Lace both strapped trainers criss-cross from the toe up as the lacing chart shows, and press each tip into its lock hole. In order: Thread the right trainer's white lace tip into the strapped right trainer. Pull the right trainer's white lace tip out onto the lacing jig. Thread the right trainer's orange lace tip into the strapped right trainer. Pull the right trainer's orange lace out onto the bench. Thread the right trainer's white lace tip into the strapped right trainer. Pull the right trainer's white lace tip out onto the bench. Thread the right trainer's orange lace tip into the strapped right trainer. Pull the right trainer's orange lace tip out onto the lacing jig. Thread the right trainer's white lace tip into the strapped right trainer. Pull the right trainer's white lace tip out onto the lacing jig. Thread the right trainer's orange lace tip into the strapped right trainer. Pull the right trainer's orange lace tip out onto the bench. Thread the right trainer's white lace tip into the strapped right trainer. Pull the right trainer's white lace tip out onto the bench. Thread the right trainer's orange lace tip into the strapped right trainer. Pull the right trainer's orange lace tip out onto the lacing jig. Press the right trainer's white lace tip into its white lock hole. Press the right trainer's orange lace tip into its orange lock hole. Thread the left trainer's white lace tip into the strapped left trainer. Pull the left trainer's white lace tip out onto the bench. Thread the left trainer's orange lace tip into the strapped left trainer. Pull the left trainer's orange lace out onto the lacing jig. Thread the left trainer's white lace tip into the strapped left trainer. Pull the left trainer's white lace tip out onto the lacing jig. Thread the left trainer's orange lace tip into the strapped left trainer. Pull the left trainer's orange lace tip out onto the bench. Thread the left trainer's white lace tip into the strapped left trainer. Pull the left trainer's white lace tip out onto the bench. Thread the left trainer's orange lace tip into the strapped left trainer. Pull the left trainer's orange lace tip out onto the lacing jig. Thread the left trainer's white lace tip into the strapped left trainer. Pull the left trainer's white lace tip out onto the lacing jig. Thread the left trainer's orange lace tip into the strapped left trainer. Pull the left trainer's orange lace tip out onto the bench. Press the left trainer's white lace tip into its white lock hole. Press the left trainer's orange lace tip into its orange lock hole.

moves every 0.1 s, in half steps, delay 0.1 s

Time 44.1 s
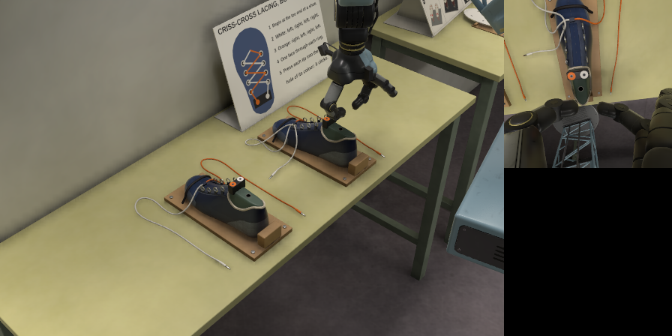C540 R558733585504600502584496555029t500473657i530622659m500525660r470624657e554564524

R573548520499582502500e506542549
R564570518499574502500e507558560
R554588515500566503500e509568564
R546594512502560501500e514574565
R537590508502550501500e519570562
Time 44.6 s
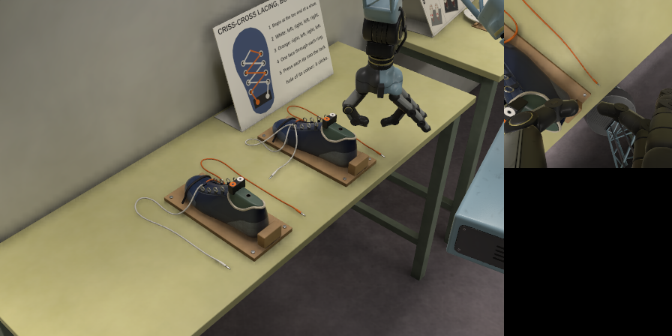C540 R576750590502600499599498488029t500473657i530622659m500525660r470624657e556576538

R530584507502540501500
R518558506502524501500
R509526502502510501500
R500502500
hold
